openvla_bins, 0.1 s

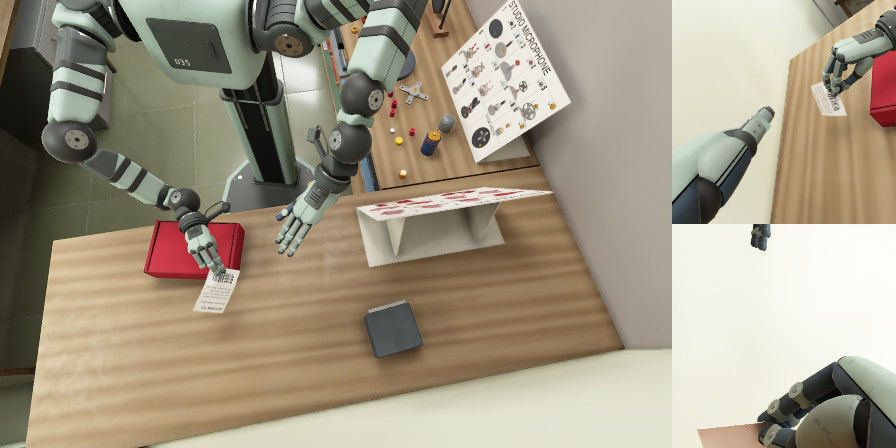R -271 106 778, 40 90 19, 25 10 -96, 0, tips 12 35 103, 19 42 105, 5 44 104, -8 37 47. L -53 -10 684, -2 37 93, 66 -69 29, 24, tips 47 -87 63, 22 -118 84, 4 -129 85, -14 -122 82. Base. Camera 1754, 2 -36 -93

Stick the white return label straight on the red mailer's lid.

118 118 132 128 125 121 0 128 128 128 128 128 128 128 128 128 128 128 128 128 128 128 128 128 128 77 128 128 128 128 128 128 128 128 128 128 128 128 128 128 128
